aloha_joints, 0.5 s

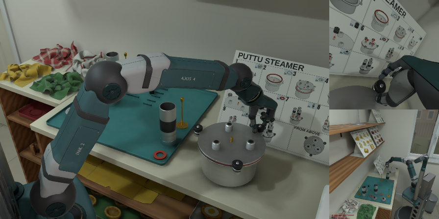R joints 4 24 82 37 0, 699 -27 130, 0 0 -100, 100 -7 0, 18, tips 8 24 124, 24 68 125, 7 45 66. Torso joints 474. Base. Camera 60 -690 781, 35 75 -56, 90 -43 -2
[0.067, 0.427, 1.426, 0.642, -0.002, 0.18, 0.008, 0.024, 0.124, 0.024, 0.068, 0.125, 0.007, 0.045, 0.066, 0.474, 0.000, 0.000, 0.000]

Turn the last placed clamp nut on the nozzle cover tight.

[0.066, 0.428, 1.425, 0.642, -0.001, 0.00, 0.013, 0.045, 0.123, 0.023, 0.046, 0.120, 0.007, 0.045, 0.069, 0.474, 0.000, 0.000, 0.000]
